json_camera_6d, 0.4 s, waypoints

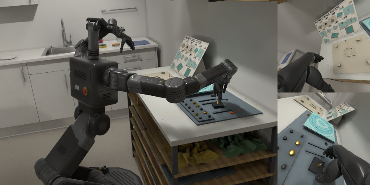R 440 26 1472, 7 93 35, 4 -36 93, 70, tips 15 6 125, 21 91 125, 4 92 125, -12 93 122, -28 93 107. L -85 -319 1984, 7 93 36, -77 28 -58, 96, tips 15 12 123, 21 -106 124, 4 -106 125, -13 -107 122, -28 -104 102. Base. Camera 645, -7 -93 -36
{"right": {"position": [0.440, 0.026, 1.472], "rotation": [-0.997, 0.048, 0.063, 0.042, -0.357, 0.933], "gripper": 0.070, "thumb": [0.015, 0.006, 0.125], "index": [0.021, 0.091, 0.125], "middle": [0.004, 0.092, 0.125], "ring": [-0.012, 0.093, 0.122], "little": [-0.028, 0.093, 0.107]}, "left": {"position": [-0.085, -0.319, 1.984], "rotation": [0.640, 0.231, -0.733, -0.765, 0.279, -0.580], "gripper": 0.096, "thumb": [0.015, 0.012, 0.123], "index": [0.021, -0.106, 0.124], "middle": [0.004, -0.106, 0.125], "ring": [-0.013, -0.107, 0.122], "little": [-0.028, -0.104, 0.102]}, "base": [0.000, 0.000, 0.000]}

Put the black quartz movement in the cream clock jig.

{"right": {"position": [0.441, 0.033, 1.474], "rotation": [-0.996, 0.049, 0.068, 0.046, -0.354, 0.934], "gripper": 0.076, "thumb": [0.015, 0.001, 0.124], "index": [0.021, 0.093, 0.125], "middle": [0.004, 0.093, 0.125], "ring": [-0.012, 0.094, 0.122], "little": [-0.027, 0.094, 0.108]}, "left": {"position": [-0.085, -0.319, 1.985], "rotation": [0.640, 0.230, -0.733, -0.765, 0.280, -0.580], "gripper": 0.096, "thumb": [0.015, 0.012, 0.123], "index": [0.021, -0.106, 0.124], "middle": [0.004, -0.106, 0.125], "ring": [-0.013, -0.107, 0.122], "little": [-0.028, -0.104, 0.102]}, "base": [0.000, 0.000, 0.000]}
